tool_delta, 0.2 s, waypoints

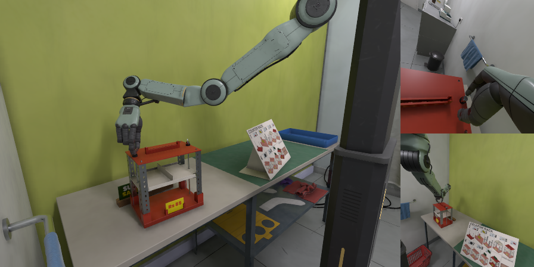R -259 237 766, 0 100 0, 0 0 -100, 24, tips 20 27 149, 20 86 150, 8 53 89, -14 48 80. Base. Camera 528, -1 24 97, 100 2 0

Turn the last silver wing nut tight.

R481487501500500500499t500499500i500500500m500500500r500500500 B500500500
